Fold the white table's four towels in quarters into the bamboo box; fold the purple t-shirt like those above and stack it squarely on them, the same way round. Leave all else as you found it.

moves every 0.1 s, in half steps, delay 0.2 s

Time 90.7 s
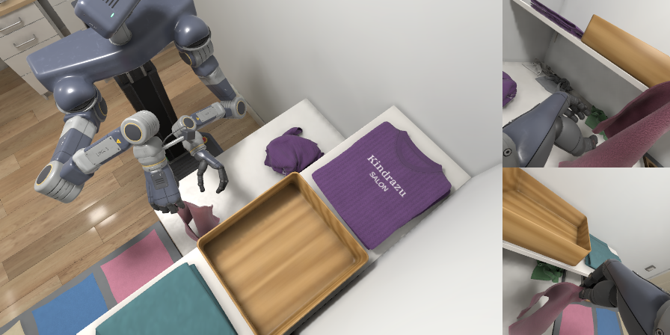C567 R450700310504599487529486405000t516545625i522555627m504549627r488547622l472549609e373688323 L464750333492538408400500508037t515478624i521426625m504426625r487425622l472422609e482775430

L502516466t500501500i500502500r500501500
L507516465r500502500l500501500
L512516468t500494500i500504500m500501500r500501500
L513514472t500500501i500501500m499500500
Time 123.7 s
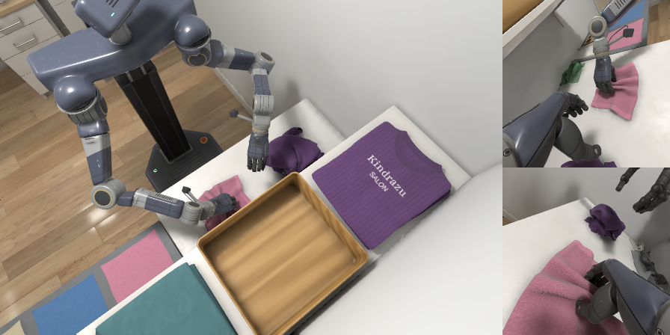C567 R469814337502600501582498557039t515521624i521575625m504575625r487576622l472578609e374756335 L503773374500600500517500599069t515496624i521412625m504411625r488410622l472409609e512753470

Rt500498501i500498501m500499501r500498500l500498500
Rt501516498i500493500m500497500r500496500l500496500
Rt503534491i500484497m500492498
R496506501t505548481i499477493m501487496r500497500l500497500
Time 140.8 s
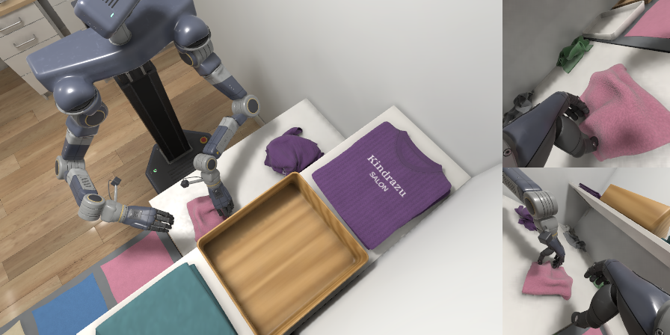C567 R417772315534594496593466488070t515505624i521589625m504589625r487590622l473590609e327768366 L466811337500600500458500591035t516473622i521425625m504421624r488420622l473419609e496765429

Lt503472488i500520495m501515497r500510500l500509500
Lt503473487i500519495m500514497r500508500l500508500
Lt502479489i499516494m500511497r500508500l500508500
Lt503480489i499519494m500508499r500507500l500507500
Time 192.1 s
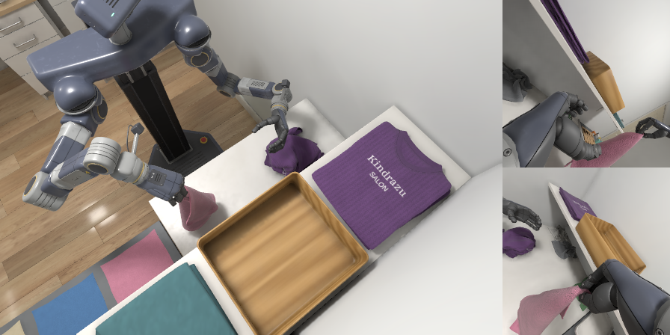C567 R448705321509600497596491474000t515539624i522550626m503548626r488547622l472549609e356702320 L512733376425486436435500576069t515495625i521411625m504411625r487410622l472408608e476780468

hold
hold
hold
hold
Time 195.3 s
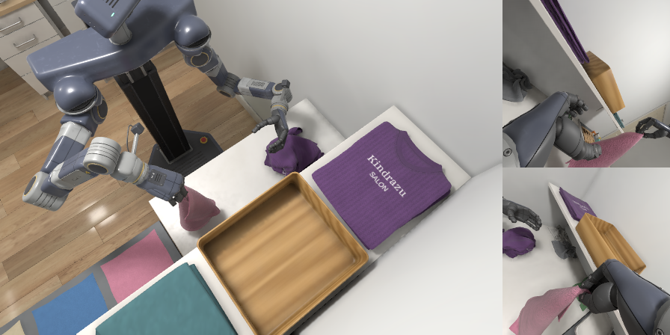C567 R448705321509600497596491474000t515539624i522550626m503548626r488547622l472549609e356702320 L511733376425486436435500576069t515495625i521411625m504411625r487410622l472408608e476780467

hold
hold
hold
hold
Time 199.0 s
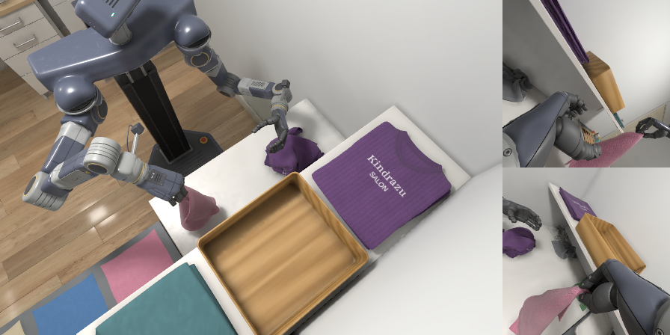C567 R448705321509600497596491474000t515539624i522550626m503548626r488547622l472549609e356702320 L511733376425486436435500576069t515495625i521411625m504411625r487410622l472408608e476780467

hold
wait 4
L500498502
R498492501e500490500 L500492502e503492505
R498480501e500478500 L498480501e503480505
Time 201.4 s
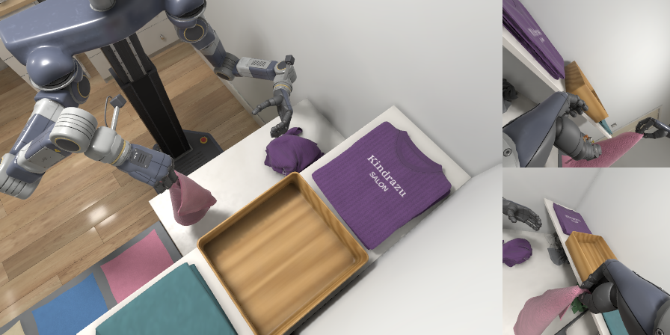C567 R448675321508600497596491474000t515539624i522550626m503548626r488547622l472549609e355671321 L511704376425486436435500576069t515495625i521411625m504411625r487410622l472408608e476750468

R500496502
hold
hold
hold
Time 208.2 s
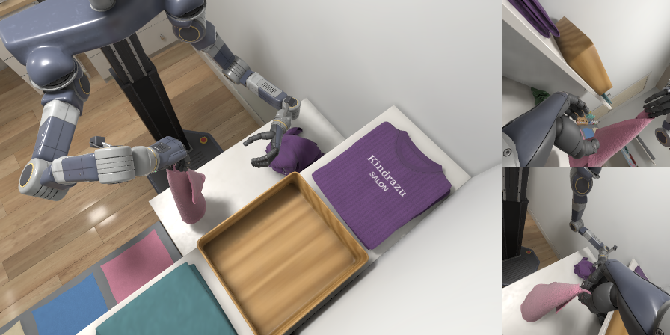C567 R447687333503600492550506587000t516539624i522551626m503548625r488547622l472549609e372674320 L500728360407495463463501593052t515486625i521419625m504419626r487418622l473416609e486747460

R496506509500478502500e512482503 L492512492502506499500t500499500i500501500m500501500r500501500
R496506509500478502500e505480503 L494512492t500499500r500501500
R498506508498480501500e507478504 L492512492500504498500r500501500l500501500
R498504510497480503500e516486504 L491512494500506498500i500501500r500501500
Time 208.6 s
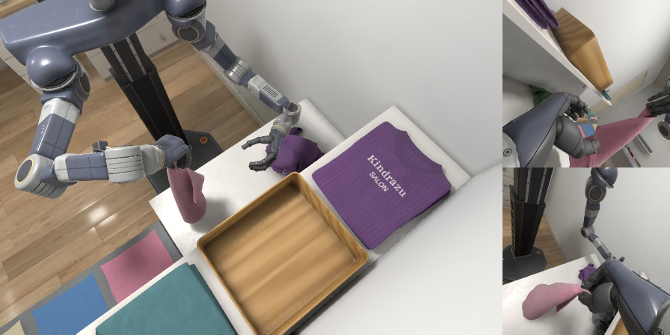C567 R447688335503600491536507593000t516539624i522551626m503548625r488547622l472549609e373671320 L499731358406495467467500594053t515487625i521419625m504419626r487418622l473417609e488746459

R498504510497480503500e517486504 L491512494500506498500r500501500
R498506510498478501500e516488504 L492512492500506498500i500501500m500501500
R498506510498478501500e516494504 L492512492r500501500l500501500
R498506510498480501500e516490504 L492512492500504498500t500499500i500501500
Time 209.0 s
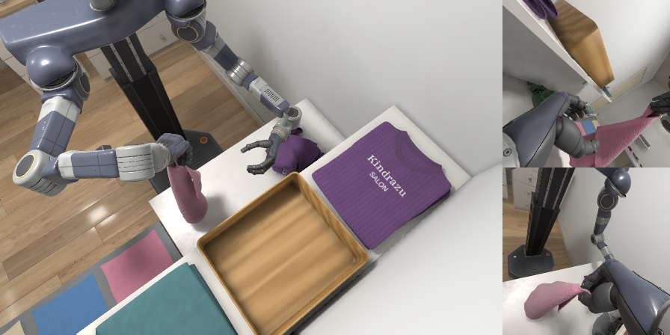C567 R447690336502599489519510598000t516539624i522551626m503548625r488547622l472549609e376666321 L497734356404497471471500596051t515486625i521420625m504420626r488420622l473418609e490745456

R496506509498480501500e511482505 L491510494500506498500r500501500
R496506507498478501500e511488505 L491510494500506498500t500494500i500503500m500502500r500501500
R498504510500478502500e522500503 L490512491500506498500t500499500i500501500m500501500r500501500l500501500
R498506510499480504500e524500504 L492512492r500501500
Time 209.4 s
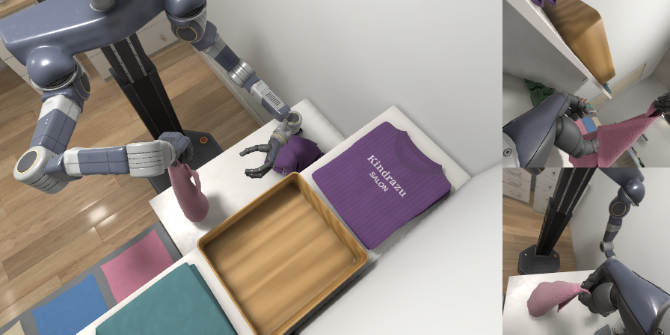C567 R447692338503599488503512599000t516539624i522551626m503548625r488547622l472549609e378663322 L496737354403498475475500597049t515485625i521421625m504421626r488420622l473419609e492744454

R498506508497480503500e515490506 L492512492500504498500t500501500i500501500m500501500r500501500
R496504509498478501500e515490506 L492512492500506498500i500501500
R496506509498480501500e516496504 L491512494500506498500t500499500r500501500l500501500
R498506508498482501500e513492505 L491510494500504498500
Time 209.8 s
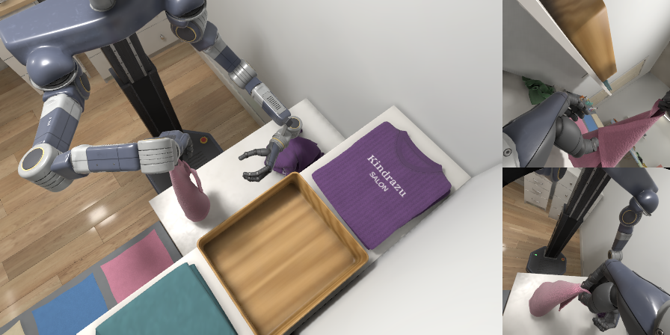C567 R447693339503599487486513598000t516540624i522551626m503547625r488547622l472549609e381662323 L494740352402499478478500598046t515484625i521423625m504422626r488421622l473420609e494743451

R496504507498484501500e511490505 L493508494500504500500
R496500507500488502500e509492504 L495506497
R497500505500492500500e505494503 L496502499500502498500
hold
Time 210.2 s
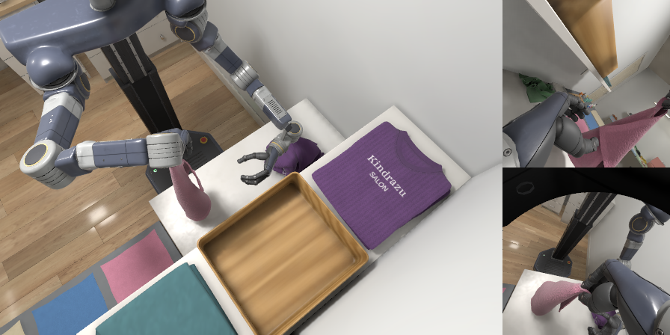C567 R447694341504599486473514595000t516540624i522550626m503547625r488547622l472549609e383660324 L493742350402499482482500598045t515483625i521423625m504423626r488422622l473420609e495741449

R498500501 L498500501500500500500
hold
hold
hold
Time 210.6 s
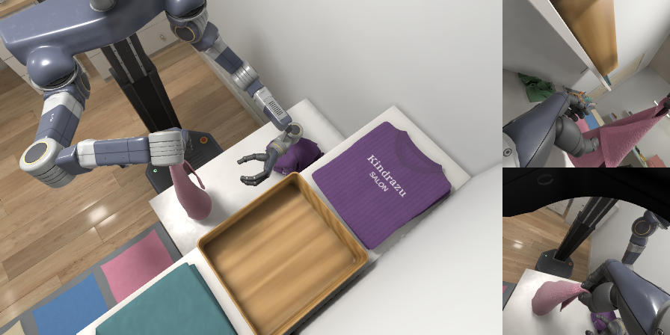C567 R447695341504599487471514595000t516540624i522550626m503547625r488547622l472549609e383660324 L493743350402500482482500598045t515483625i521423625m504423626r488422622l473420609e495742449

R498498501
hold
hold
hold
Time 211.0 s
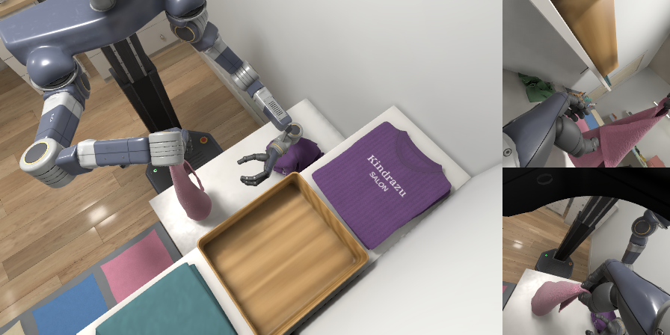C567 R447695341504599487471514595000t516540624i522550626m503547625r488547622l472549609e383660324 L493743350402500482482500598045t515483625i521423625m504423626r488422622l473420609e495742449

hold
hold
hold
hold
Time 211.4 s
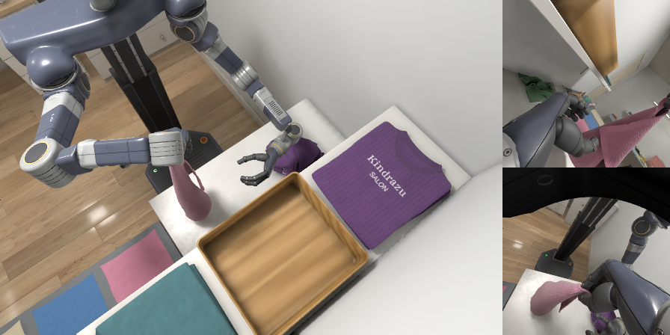C567 R447695341504599487471514595000t516540624i522550626m503547625r488547622l472549609e383660324 L493743350402500482482500598045t515483625i521423625m504423626r488422622l473420609e495742449

hold
hold
hold
hold
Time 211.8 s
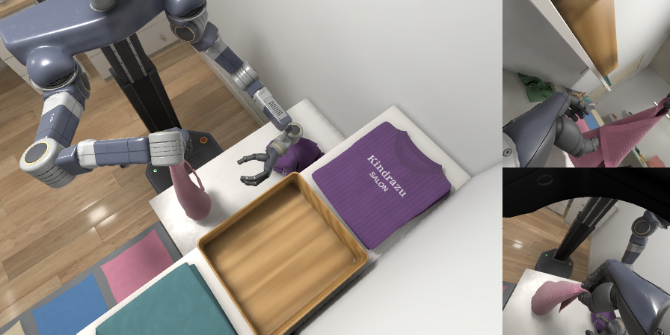C567 R447695341504599487471514595000t516540624i522550626m503547625r488547622l472549609e383660324 L493743350402500482482500598045t515483625i521423625m504423626r488422622l473420609e495742449

hold
hold
hold
hold
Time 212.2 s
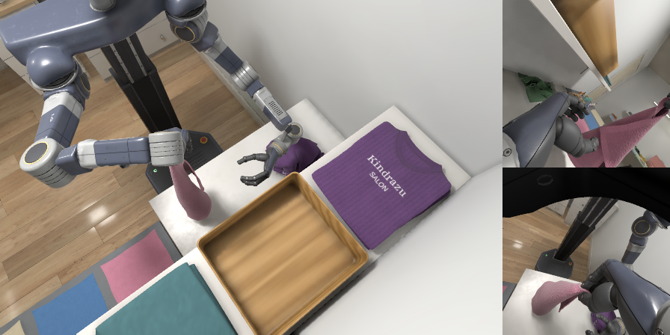C567 R447695341504599487471514595000t516540624i522550626m503547625r488547622l472549609e383660324 L493743350402500482482500598045t515483625i521423625m504423626r488422622l473420609e495742449

hold
L496498501
L492500498500502498500
L484500496501504496500t500501500i500499500m500499500l500499500
L473502491500508492500
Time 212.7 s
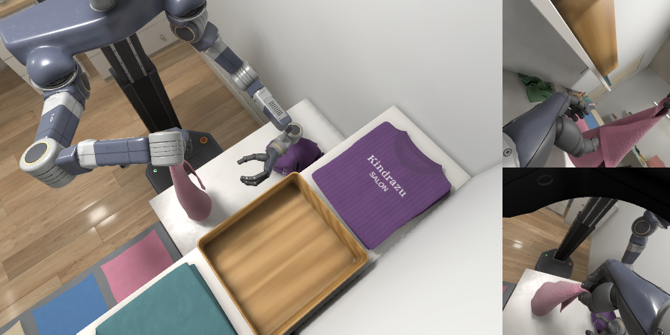C567 R447695341504599487471514595000t516540624i522550626m503547625r488547622l472549609e383660324 L493743350402500483483500598045t515483625i521423625m504423626r488422622l473420609e495742448

L464504487500512490500r500499500
L455504481501514488500t500501500e514484477
L452504478499516485500t500502500i500499500m500499500r500498500l500499500
L450504477500516484500r500499500
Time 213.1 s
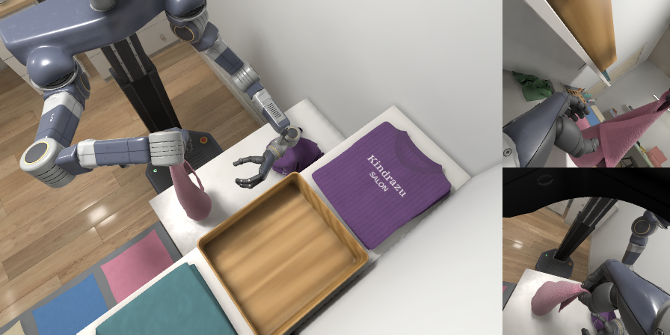C567 R447695341504599487471514595000t516540624i522550626m503547625r488547622l472549609e383660324 L487744347401506490490500599047t515484625i521422625m504422626r488422622l473420609e497740445

L448504475500516484500i500499500m500499500r500499500l500499500
L447502473499518485500i500499500
L447500471499518487500
L446500470499518487500
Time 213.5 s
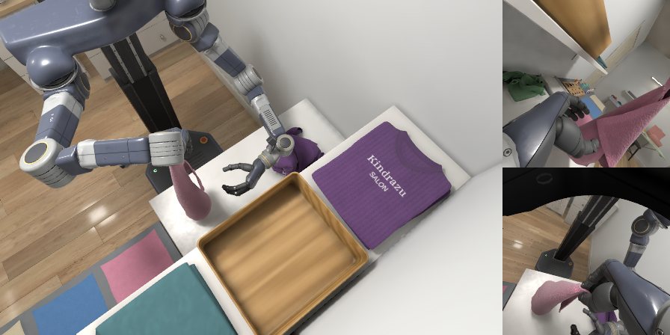C567 R447695341504599487471514595000t516540624i522550626m503547625r488547622l472549609e383660324 L476746342402518503503500600049t515486625i521421625m504421626r488421622l473419609e499736437

L446500470498516489500
L454500478498514491500e502478457
L463502493500512492500
L468502513
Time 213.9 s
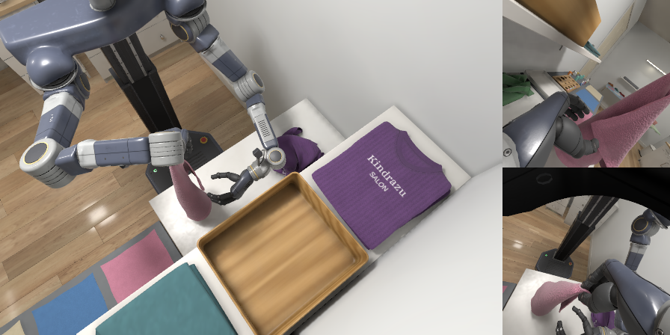C567 R447695341504599487471514595000t516540624i522550626m503547625r488547622l472549609e383660324 L464747335405526516517500599050t515486625i521421625m504421626r488420622l473419609e499732427

L471504528
L477504527
L485500519
L493500511
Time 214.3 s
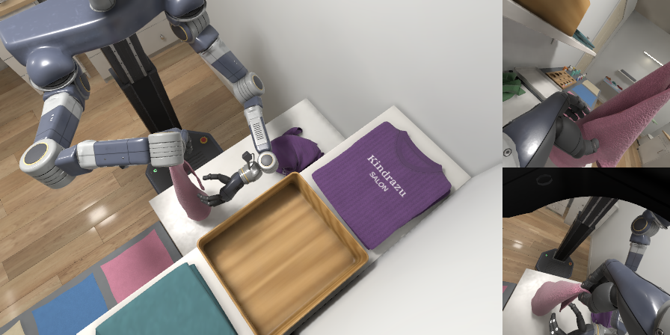C567 R447695341504599487471514595000t516540624i522550626m503547625r488547622l472549609e383660324 L458748338406529520521500598050t515486625i521421625m504421626r488420622l473419609e498734430

hold
hold
L498498501
hold
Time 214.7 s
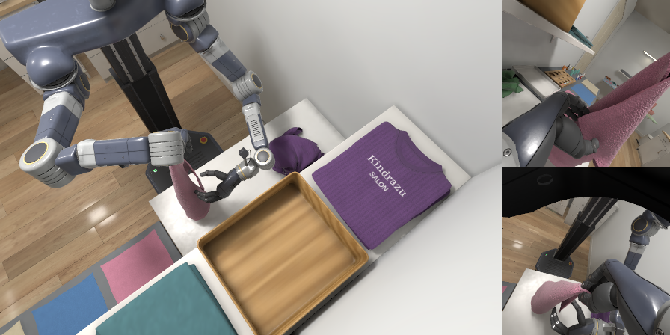C567 R447695341504599487471514595000t516540624i522550626m503547625r488547622l472549609e383660324 L457748340406529520520500598050t515486625i521421625m504421626r488420622l473419609e497735432

hold
Lt500495500i500505500m500505500r500505500l500504500
hold
Lt500495500i500505500m500506500r500505500l500504500
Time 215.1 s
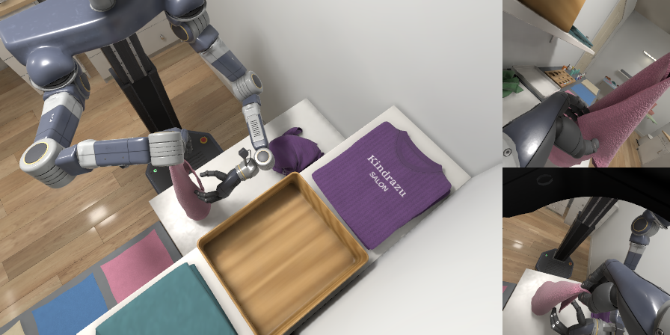C567 R447695341504599487471514595000t516540624i522550626m503547625r488547622l472549609e383660324 L456748340406529520520500598049t515486625i521421625m504421626r488420622l473419609e497735432

Lt500495500i500505500m500506500r500505500l500504500
Lt500496500i500505500m500506500r500505500l500504500
Lt500495500i500505500m500506500r500505500l500504500
Lt500495500i500505500m500506500r500505500l500504500
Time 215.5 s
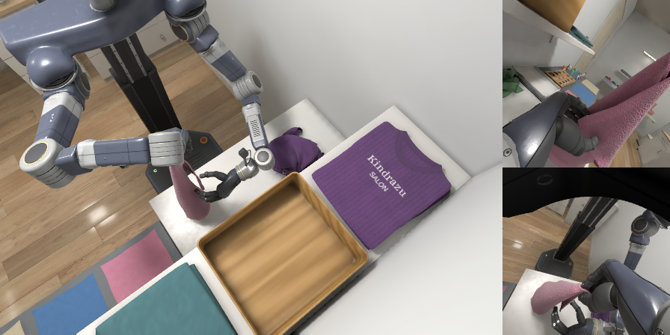C567 R447695341504599487471514595000t516540624i522550626m503547625r488547622l472549609e383660324 L456748340406529520520500598036t515479625i521428625m504429626r488427622l472425609e497735432

Lt500495500i500505500m500506500r500505500l500505500
Lt500495500i500505500m500506500r500505500l500505500
Lt500495500i500506500m500506500r500505500l500505500
Lt500495500i500506500m500506500r500505500l500505500
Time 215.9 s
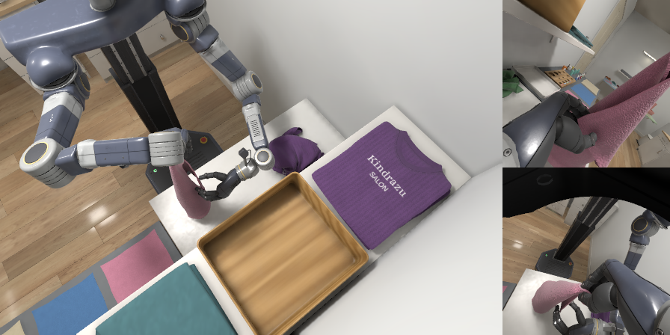C567 R447695341504599487471514595000t516540624i522550626m503547625r488547622l472549609e383660324 L456748340406529520520500598023t515474625i521434626m504437626r488434622l472430609e497735432

Lt500495500i500506500m500506500r500506500l500506500
Lt500495500i500506500m500506500r500506500l500506500
Lt500495500i500506500m500506500r500506500l500506500
Lt500494500i500506500m500506500r500506500l500506500
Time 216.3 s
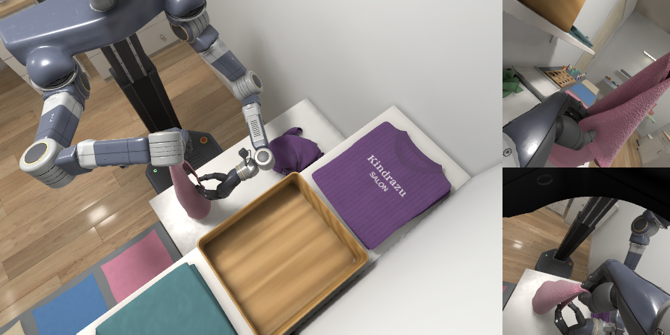C567 R447695341504599487471514595000t516540624i522550626m503547625r488547622l472549609e383660324 L456748340406529520520500598010t515468625i521441626m504444626r488441622l472437609e497735432

Lt500494499i500506499m500506499r500506500l500506500
Lt500494500i500507499m500505499r500506500l500506500
Lt500493499i500506498r500506500l500506500
Lt500490497m500504498l501506500
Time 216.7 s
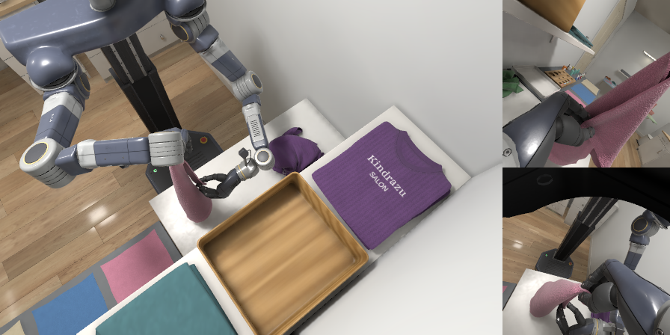C567 R447695341504599487471514595000t516540624i522550626m503547625r488547622l472549609e383660324 L456748340406529520520500598000t515464625i521447626m504450626r488448622l472444610e497735432

Lt501481493i499510496m500507496
Lt502474489i498514494m501509495
hold
hold
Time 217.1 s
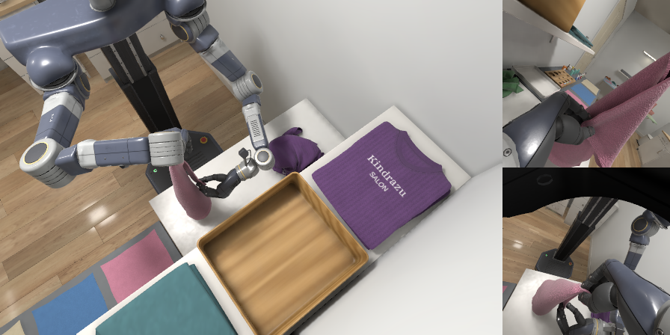C567 R447695341504599487471514595000t516540624i522550626m503547625r488547622l472549609e383660324 L456748340406529520520500598000t516462625i522448626m504451626r488453622l472451610e497735432

hold
hold
hold
hold
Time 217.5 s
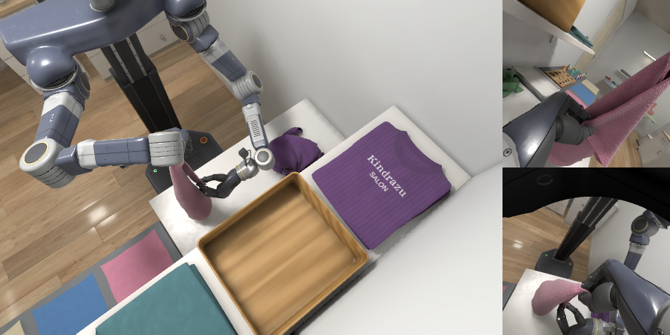C567 R447695341504599487471514595000t516540624i522550626m503547625r488547622l472549609e383660324 L456748340406529520520500598000t516462625i522449626m505451626r488453622l473451610e497735432

hold
hold
hold
hold
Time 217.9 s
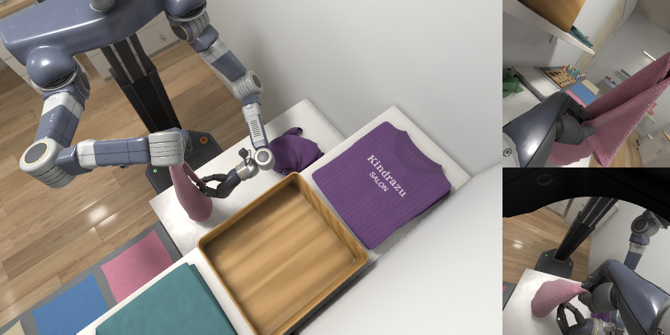C567 R447695341504599487471514595000t516540624i522550626m503547625r488547622l472549609e383660324 L456748340406529520520500598000t516462625i522449626m505451626r488453622l473451610e497735432

hold
hold
hold
hold
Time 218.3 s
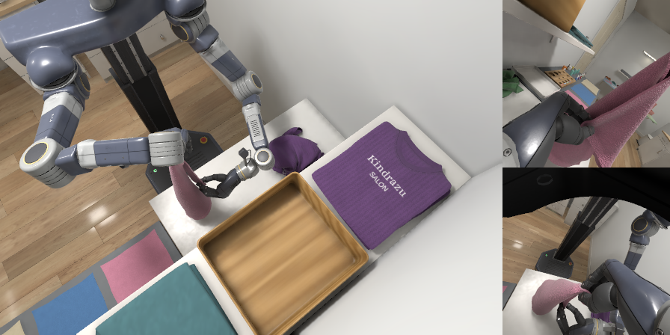C567 R447695341504599487471514595000t516540624i522550626m503547625r488547622l472549609e383660324 L456748340406529520520500598000t516462625i522449626m505451626r488453622l473451610e497735432

hold
hold
hold
hold
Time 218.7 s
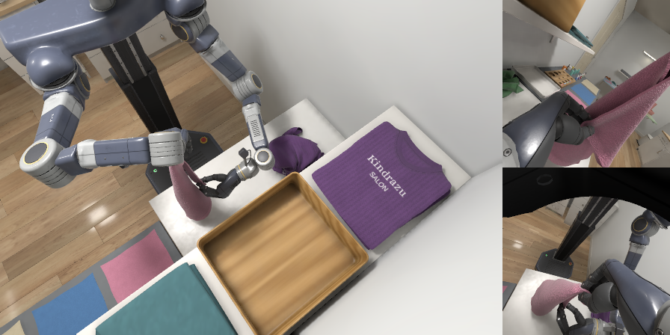C567 R447695341504599487471514595000t516540624i522550626m503547625r488547622l472549609e383660324 L456748340406529520520500598000t516462625i522449626m505451626r488453622l473451610e497735432

hold
hold
hold
hold
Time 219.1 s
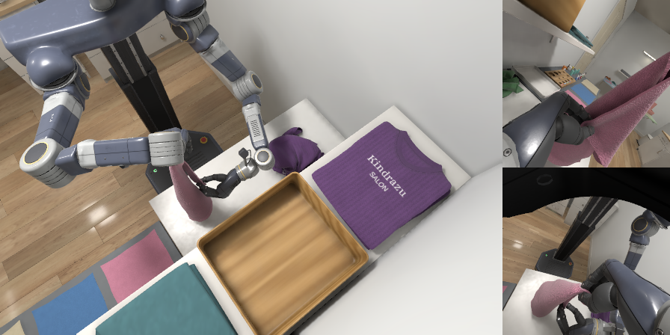C567 R447695341504599487471514595000t516540624i522550626m503547625r488547622l472549609e383660324 L456748340406529520520500598000t516462625i522449626m505451626r488453622l473451610e497735432

hold
hold
hold
hold
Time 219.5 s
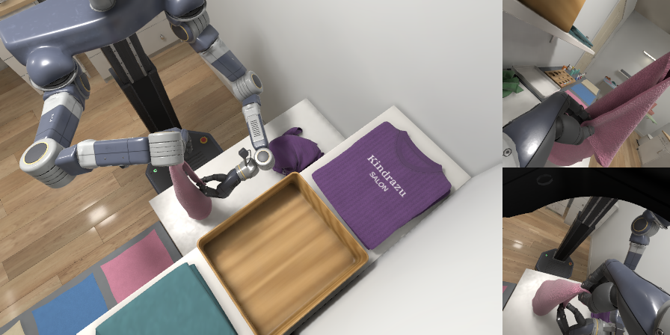C567 R447695341504599487471514595000t516540624i522550626m503547625r488547622l472549609e383660324 L456748340406529520520500598000t516462625i522449626m505451626r488453622l473451610e497735432

hold
hold
hold
hold
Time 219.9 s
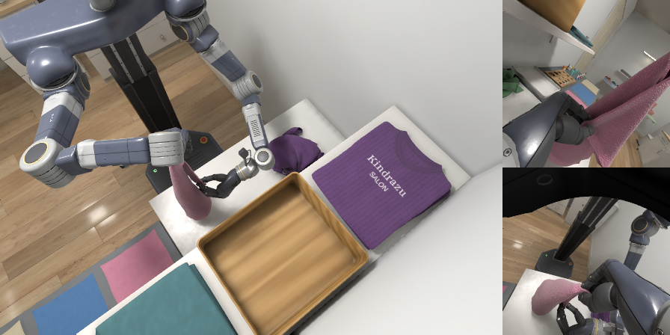C567 R447695341504599487471514595000t516540624i522550626m503547625r488547622l472549609e383660324 L456748340406529520520500598000t516462625i522449626m505451626r488453622l473451610e497735432

hold
hold
hold
hold
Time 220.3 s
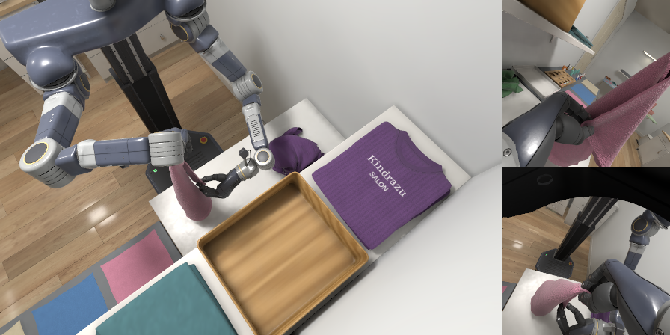C567 R447695341504599487471514595000t516540624i522550626m503547625r488547622l472549609e383660324 L456748340406529520520500598000t516462625i522449626m505451626r488453622l473451610e497735432

hold
hold
hold
hold
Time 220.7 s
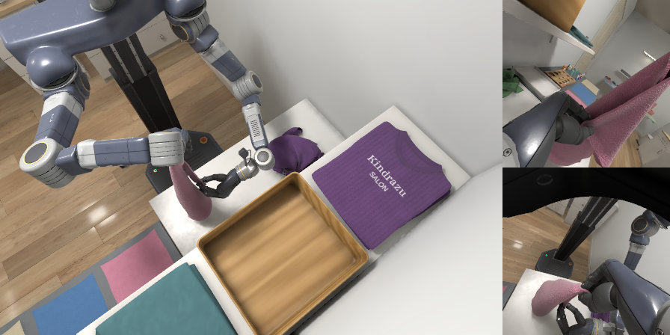C567 R447695341504599487471514595000t516540624i522550626m503547625r488547622l472549609e383660324 L456748340406529520520500598000t516462625i522449626m505451626r488453622l473451610e497735432

hold
R498500501500504500500 L499498504
R498500500500508500500 L501498504499500498500
R499498498502512500500 L505498505499498496500
